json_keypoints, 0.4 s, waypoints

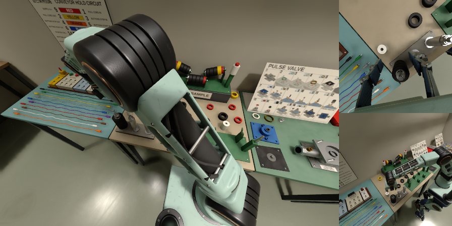R 337 491 181, 20 -10 -97, -43 -90 0, 74. Base. Camera -8 151 657, 58 13 -80, 21 -98 0
{"arm": {"points": [312.2, 502.1, 298.4, 356.8, 533.2, 181.5, 316.6, 447.9, 181.5]}, "base": [0.0, 0.0, 0.000]}

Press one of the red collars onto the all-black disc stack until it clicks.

{"arm": {"points": [405.4, 379.7, 324.0, 444.9, 411.3, 205.4, 400.9, 327.8, 206.1]}, "base": [-0.1, 0.2, 0.000]}
